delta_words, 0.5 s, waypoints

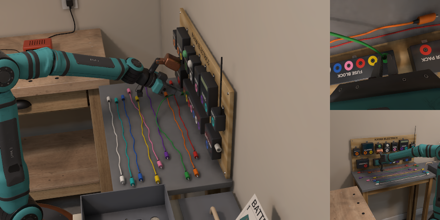R 21 1018 1797, 82 55 15, -18 0 98, 13. Camera 1088, -2 52 85, 100 3 0

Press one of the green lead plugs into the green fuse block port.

R right 7 away 1 tipright 1 close 13
